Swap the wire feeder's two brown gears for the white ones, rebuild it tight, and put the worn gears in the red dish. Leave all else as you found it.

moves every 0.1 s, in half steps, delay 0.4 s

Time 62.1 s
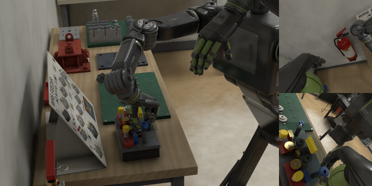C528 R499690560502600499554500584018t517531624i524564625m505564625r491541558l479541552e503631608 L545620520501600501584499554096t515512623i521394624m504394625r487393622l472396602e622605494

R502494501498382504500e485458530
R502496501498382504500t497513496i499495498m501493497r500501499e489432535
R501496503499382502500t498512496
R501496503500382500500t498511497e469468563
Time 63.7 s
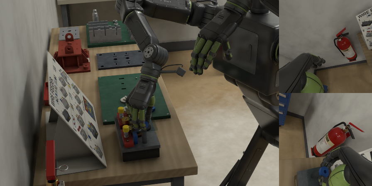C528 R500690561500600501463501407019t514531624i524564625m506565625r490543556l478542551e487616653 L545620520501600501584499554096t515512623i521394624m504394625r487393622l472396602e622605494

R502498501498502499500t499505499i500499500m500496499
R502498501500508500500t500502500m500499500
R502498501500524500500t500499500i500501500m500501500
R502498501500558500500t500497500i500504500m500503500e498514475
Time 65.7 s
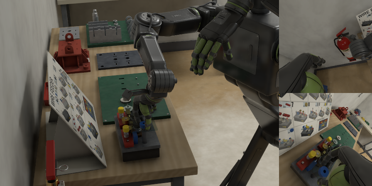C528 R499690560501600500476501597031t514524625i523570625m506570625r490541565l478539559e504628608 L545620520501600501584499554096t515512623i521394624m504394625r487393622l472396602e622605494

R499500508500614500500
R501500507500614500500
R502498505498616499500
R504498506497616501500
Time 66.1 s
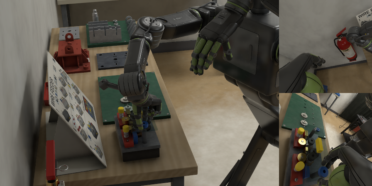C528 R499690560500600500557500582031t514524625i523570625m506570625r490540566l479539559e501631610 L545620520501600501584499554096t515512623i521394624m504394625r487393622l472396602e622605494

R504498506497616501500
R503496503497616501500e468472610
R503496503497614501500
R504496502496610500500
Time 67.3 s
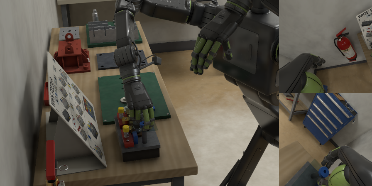C528 R500690561501600500537500407031t514524625i523570625m506570625r490540566l479539559e487615653 L545620520501600501584499554096t515512623i521394624m504394625r487393622l472396602e622605494

R504498502502490501500
R504498502500480500500i500495500m500496500
R501498503500468500500t500506498i500497499m500498499
R501498503500450500500t502522492i499491497m500491496r500501498l500500498
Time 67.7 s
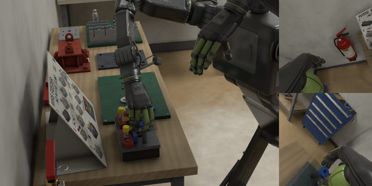C528 R500690561501600500538500407031t514524625i523570625m506570625r490540566l479539559e487616653 L545620520501600501584499554096t515512623i521394624m504394625r487393622l472396602e622605494

R501500503502432501500t503531487i498486495m499486494r500500497
R501498503500410500500m499486494r500500497l501500497
R501498503500392500500t502530487i498486495m500484494r500500497
R502498501500384500500t501529487r500500497l501501498
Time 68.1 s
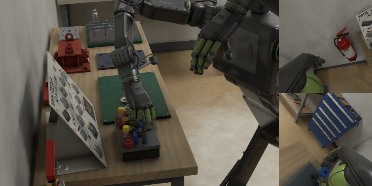C528 R500690561500600500554500416021t516530624i523565625m506567625r490540566l479539559e486622651 L545620520501600501584499554096t515512623i521394624m504394625r487393622l472396602e622605494

R502496501502382501500t500527488i499487495m500486494r500500497l500500498
R502496501502380501500t499524490i499489496m499488495r500500497l500500498
R502496501502382501500t498521492i499491497m500489496l500500498
R504496502502382501500t497519493i499493498m500491496r500501497l500501498
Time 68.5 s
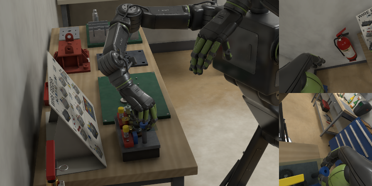C528 R499690561500600499595500470017t518532623i523563624m506565624r490540562l479539556e488631635 L545620520501600501584499554096t515512623i521394624m504394625r487393622l472396602e622605494

R504496502501382503500t497517494i499494498l500501498
R504496502501382503500t496516495i499495499m500493497e543476447
R504496502501382503500t496515495r500501499l500501499
R503496503501382503500t496516494l500501499e511476490
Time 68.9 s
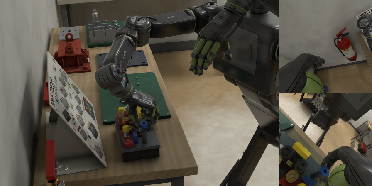C528 R499690560501600499584500554017t518532624i524562624m506565625r490540559l479540553e499633613 L545620519501600501584499554096t515512623i521394624m504394625r487393622l472396602e622605494

R503496503502382501500r499501499e495490507
R503496503502382501500t496517494r499501499e482498521
R504496502499382502500t496518494i499494498m500492497e486460527
R504496502498382504500t496519494i499493498r500501499e489432535
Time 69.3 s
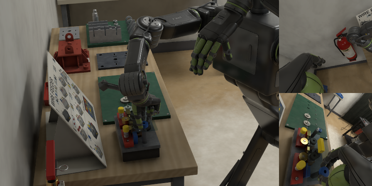C528 R499690560501600499514501599018t517531624i524563625m506565624r490541557l478541552e504627607 L545620520501600501584499554096t515512623i521394624m504394625r487393622l472396602e622605494

R503496503499380502500t497520493i498491497m500489496
R503496503500380500500e469468563
R502496505500382500500
R502496505499384502500
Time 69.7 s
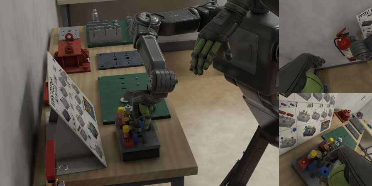C528 R499690560501600500434501575018t516532623i524563625m506566625r490542556l478542551e501620613 L545620520501600501584499554096t515512623i521394624m504394625r487393622l472396602e622605494

R502496505499382502500t497519494i499492498
R501496507498380499500
R501498507498384499500
R499498506498396499500t498517494i499494498m500490496
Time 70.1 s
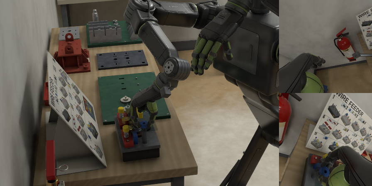C528 R500690560501600501400501498018t516532624i523562625m506566625r490543556l478542551e494614628 L545620520501600501584499554096t515512623i521394624m504394625r487393622l472396602e622605494

R499498506498410499500t497514495i499495498m500492497
R500498504498424499500t497512496i499496499m500493498
R498498504498454499500t497511497i500497499
Rt497513496i500496499m500492497
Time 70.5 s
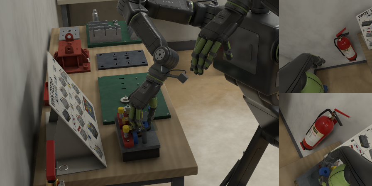C528 R501690560501600502435502424018t515531624i523562625m506566625r490543556l478542551e488615648 L545620520501600501584499554096t515512623i521394624m504394625r487393622l472396602e622605494

Rt498514496i499496499
Rt498513496
Rt498509497i499497499m500494498
R499498502497508501500t499503500i500499500m500498500
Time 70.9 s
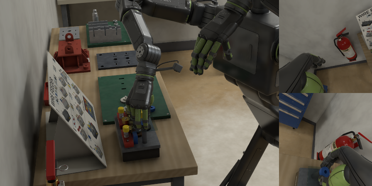C528 R501690561501600501474501403019t515531624i524562625m506566625r490543556l478542551e487616654 L545620520501600501584499554096t515512623i521394624m504394625r487393622l472396602e622605494

R499498502499524502500t500499500i501501500m500501500
R499498502500558500500t500497500i501504500m500504500e499516473
R500498500500590500500t500496500i500505500m500505500
R500498500497606501500t500497500
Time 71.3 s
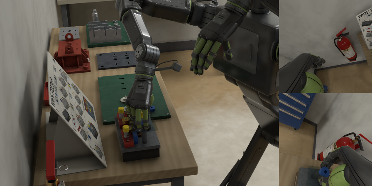C528 R501690560501600501472501404019t514530624i524562625m506566625r490543556l478542551e487616654 L545620520501600501584499554096t515512623i521394624m504394625r487393622l472396602e622605494

R503496499499612502500m500499500
R503498499499616502500t500498500i500501500m500498500r500498502l500499501
R500498500499616502500t501498500i500502500r500498506l501498505
R499498502500616500500r500499505l500499504e542500407
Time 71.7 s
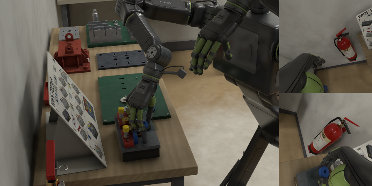C528 R500690560501600501424501435028t514526624i524567625m506571625r490543556l478542551e488618644 L545620520501600501584499554096t515512623i521394624m504394625r487393622l472396602e622605494

R498498504500616500500m500501500r500500503l500499503
R498496504502616501500r500500505l500500502e543508425
R501498503500616500500
R501496503499616502500l501500502e523554451
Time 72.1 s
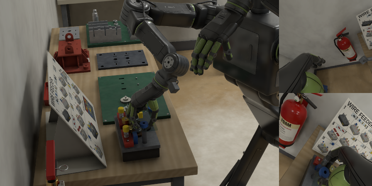C528 R500690560501600500401501514030t515524624i524569625m506569625r490541560l478540555e495619624 L545620519501600501584499554096t515512623i521394624m504394625r487393622l472396602e622605494

R499500506500616500500r500500502e519552462
R499500508500614500500l500500502e522520468
R498498506499614502500e520504478
R500496504499614502500l500500501
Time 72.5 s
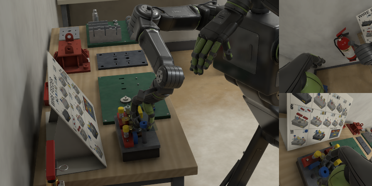C528 R499690559500600500447501584031t515524624i524569625m506570625r490541565l478540557e502625611 L545620520501600501584499554096t515512623i521394624m504394625r487393622l472396602e622605494

R502498505498616499500
R500500509498614499500
R499500508498616499500l501499501
R499500506498616499500
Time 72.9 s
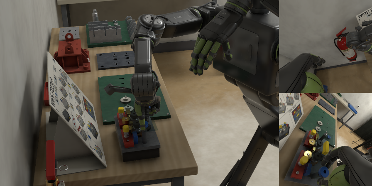C528 R499690560500600500529500596031t515524624i524569625m506570625r490540566l478540559e505628607 L545620520501600501584499554096t515512623i521394624m504394625r487393622l472396602e622605494

R502498505497616501500
R505498504499616502500
R503496503497614501500
R503498503497616501500e468474610
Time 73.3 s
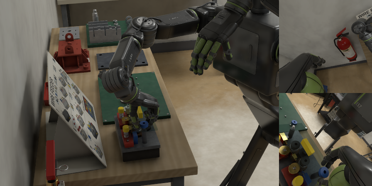C528 R499690561500600500591500541031t515524624i524569625m506570625r490540566l479539560e496632618 L545620520501600501584499554096t515512623i521394624m504394625r487393622l472396602e622605494

R503498503496616500500
R503496503496608500500
R504496502496602500500
R506496502496576500500
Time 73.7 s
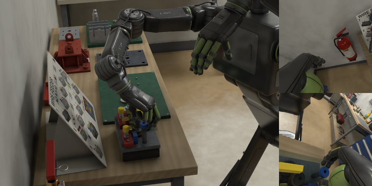C528 R499690561499600502591501458031t515524624i524569625m506570625r490540566l479539560e487628640 L545620520501600501584499554096t515512623i521394624m504394625r487393622l472396602e622605494

R506496502497536501500
hold
hold
hold
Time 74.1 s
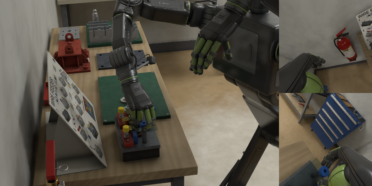C528 R500690561501600501541500409031t515524624i524569625m506570625r490540566l479539560e487616653 L545620520501600501584499554096t515512623i521394624m504394625r487393622l472396602e622605494

hold
R503496503498496499500t500505500i500496500m500495500
R503496503498490499500
R501498503500480500500t500505500m500495500
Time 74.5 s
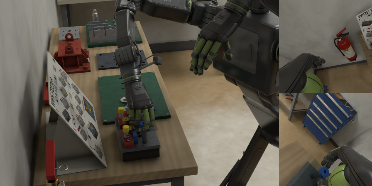C528 R500690561500600501538500407031t515524624i524569625m506570625r490540566l479539560e487615653 L545620520501600501584499554096t515512623i521394624m504394625r487393622l472396602e622605494

R501500503500470500500t500503499i499500500m500498499
R501500503500450500500t501515495i499494498m499493497r500500498l500501498
R500498504500432500500t502521493i499491498m499490496r500500497l501500497
R499498502500410500500t501521493i499491498m500489496l501500497
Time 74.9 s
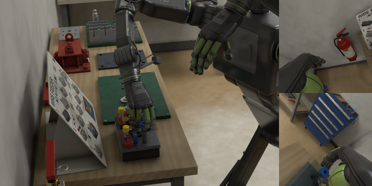C528 R500690561500600500545500411023t515528624i524566625m506567626r490540566l479539560e487617653 L545620520501600501584499554096t515512623i521394624m504394625r487393622l472396602e622605494

R500498500502392501500t501523491i498490497m500487495r500500497l501500497
R502498501502384501500t500523491r500500497
R502498501500380500500t500526490i498488496m499485494r500500497l500500498
R502496501500382500500t500527489m500485494r500500497l500500498
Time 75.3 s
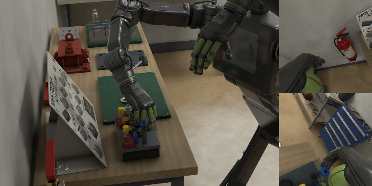C528 R500690561500600500581500442017t517532623i524563625m506566625r490540564l479539557e486627646 L545620520501600501584499554096t515512623i521394624m504394625r487393622l472396602e622605494

R502496501501384503500t499526489l500500498
R502496501501382503500t498522491i499491497m500488495r500501497l500501498
R502496501501380503500t498519494i499493498m500490497l500501498
R504496502501382503500t497516494i500494498m500492497r500501498e543476447
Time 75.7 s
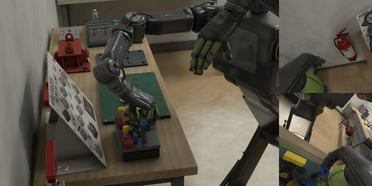C528 R499690561501600499597499524016t517532624i523562624m505564625r490540560l479539554e493632623 L545620520501600501584499554096t515512623i521394624m504394625r487393622l472396602e622605494

R504496502501382503500t497514495i500495498l500501499
R504496502501382503500t496512496i500497499m500494498r499501499e513474490
R504496502501382503500t496511497l500501499e495490507
R504496502501382503500t496515495i499496499m500493497r500501499e482500523
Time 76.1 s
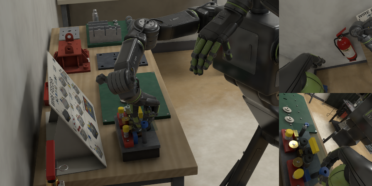C528 R498690560501600499545501589017t517531624i523562624m506564625r490541558l479540552e503630608 L545620519501600501584499554096t515512623i521394624m504394625r487393622l472396602e622605494

R504496502499380502500t496516495i499495499r500501499e485460529
R504496502499380502500e489432535
R503496503499382502500m500491497
R503496503500382500500
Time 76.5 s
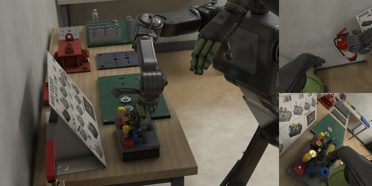C528 R499690560501600500461501592018t517531624i524562624m506564625r490542557l478541551e502627610 L545620520501600501584499554096t515512623i521394624m504394625r487393622l472396602e622605494

R502496505500382500500e463480575
R502498505499382502500t497513496r500501500
R502498505497380501500
R501498507498382499500t497513496i499496499m499492497
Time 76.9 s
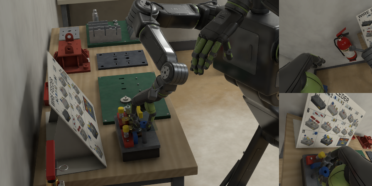C528 R500690560501600501405501530018t516532624i524563625m507566625r490542556l478542551e498616620 L546620520501600501584499554096t515512623i521394624m504394625r487393622l472396602e622605494

R501498507498382499500t498512496i499497499m499493497
R501498507498396499500t498511497
R499498506498410499500m500493498
R499498506498424499500t498512497e496498544
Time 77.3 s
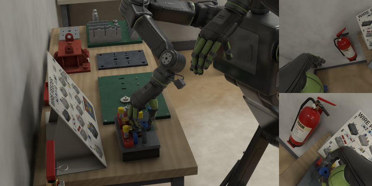C528 R500690560501600501416502446018t515531624i524562625m507565625r490543556l478542551e490614639 L545620520501600501584499554096t515512623i521394624m504394625r487393622l472396602e622605494

R500498504497454501500t498513496i499495498m500492497
R498498504
Rt497512496i499496499
Rm500493497
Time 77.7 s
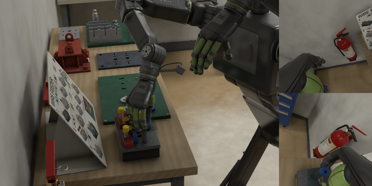C528 R501690561501600501468502405018t515531624i523562625m506565625r490543556l478542551e487615653 L545620520501600501584499554096t515512623i521394624m504394625r487393622l472396602e622605494

R498498504498502499500t498509497i500497499m500495498
R498498504498508499500t500503500i500499500m500499500
R499498502498524499500t500499500i500501500m500501500
R499498502500558500500t500497500i500503500m500503500e496522474
R501498503500588500500t500496500i500504500m500504500
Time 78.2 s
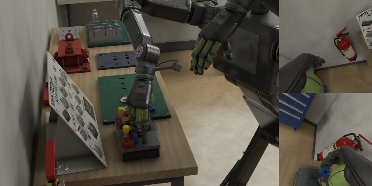C528 R501690561500600501475501403018t515531624i523562625m506565625r490543556l478542551e487615654 L545620520501600501584499554096t515512623i521394624m504394625r487393622l472396602e622605494

R500498500498608499500t500497500
R501498498499612502500i499502500m500501500
R503496499499614502500t500498500i500501500r500498503l500499503e532496396
R502496501502616501500i500502500r500499503
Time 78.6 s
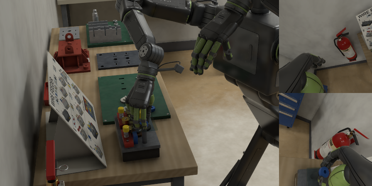C528 R500690561501600501447501415024t515528624i524565625m507568625r490543556l478542551e487618649 L545620520501600501584499554096t515512623i521394624m504394625r487393622l472396602e622605494

R499496502502618501500r500498506l501498506e544500404
R498498504500618500500t500499500r500500504l500499504
R498498504500614500500i500501501r500499502l500500502e540512428
R498498504500614500500r500500502l500500502
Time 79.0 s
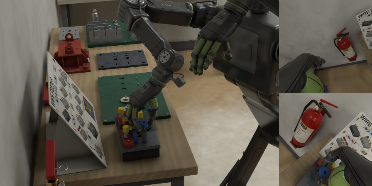C528 R500690560501600500402501481029t515525624i523567625m507570625r490542558l478541552e493618628 L545620520501600501584499554096t515512623i521394624m504394625r487393622l472396602e622605494

R498496504500616500500e523552451
R499500506500616500500r500500502e520546463
R499502508502614501500r500500502l501500502e524520469
R499496506500614500500e518506477
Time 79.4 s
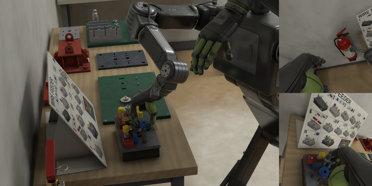C528 R499690560501600500422501563030t515524624i524569625m507570625r490541562l478540556e501621613 L545620520501600501584499554096t515512623i521394624m504394625r487393622l472396602e622605494

R500496504498614499500
R500498504497614501500r500499501
R499500506500616500500
R499500508500616500500
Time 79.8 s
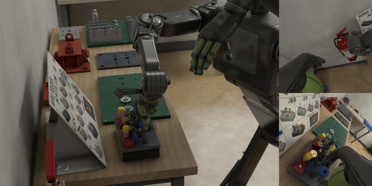C528 R499690560501600500497500600031t515524624i524570626m507570625r490541565l479539559e505627607 L545620520501600501584499554096t515512623i521394624m504394625r487393622l472396602e622605494

R501500507498616499500
R504498506497614501500
R504498506497614501500
R503496503498616499500
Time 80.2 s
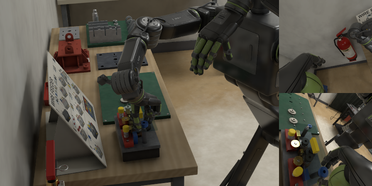C528 R499690560500600500573500568031t515524624i524570626m507570625r490540566l479539560e499631613 L545620520501600501584499554096t515512623i521394624m504394625r487393622l472396602e622605494

R503496503498616499500e468476608
R503498503497614501500
R503498503497608501500
R504496502496600500500
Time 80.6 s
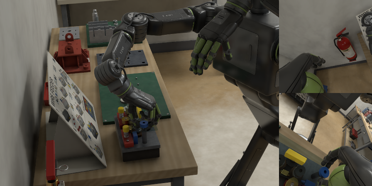C528 R499690561500600501599501489031t515524624i523570626m507570625r490540566l479539560e488630634 L545620520501600501584499554096t515512623i521394624m504394625r487393622l472396602e622605494

R504496502496574500500e512432532
R506496502496536500500
R504498502497510501500
hold
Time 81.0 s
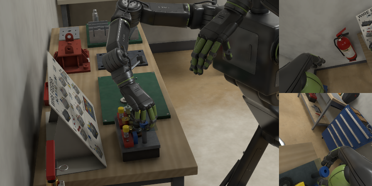C528 R500690561501600502560501420031t515524624i523570626m507570625r490540566l479539560e486620651 L545620520501600501584499554096t515512623i521394624m504394625r487393622l472396602e622605494

hold
R501496503500494500500t500505500i500494500m500495500
R503496503502490501500
R502498505501480503500m500495500
